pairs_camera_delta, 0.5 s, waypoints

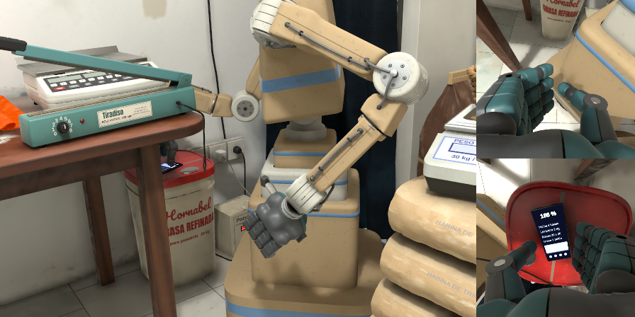R -280 -9 1954, 5 94 34, -65 -23 72, 79, tips 0 -54 181, 43 51 184, 14 51 184, -14 51 184, -43 51 184. L 81 210 1445, -29 49 82, 79 -36 49, 7, tips 0 18 180, 43 -15 183, 14 -15 183, -14 -15 183, -43 -15 183. Camera 1120, -5 -94 -33

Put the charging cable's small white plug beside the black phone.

R: position x=+45 y=-30 z=+50 rotation rx=+0.5 ry=-6.5 rz=+1.0 grip=-36 thumb thumb_x=+0 thumb_y=+18 thumb_z=+0 index index_x=+0 index_y=-21 index_z=+0 middle middle_x=+0 middle_y=-21 middle_z=+0 ring ring_x=+0 ring_y=-21 ring_z=+0 little little_x=+0 little_y=-21 little_z=+0 | L: position x=+0 y=+0 z=+0 grip=+1 thumb thumb_x=+0 thumb_y=+0 thumb_z=+0 index index_x=+0 index_y=+0 index_z=+0 middle middle_x=+0 middle_y=+0 middle_z=+0 ring ring_x=+0 ring_y=+0 ring_z=+0 little little_x=+0 little_y=+0 little_z=+0
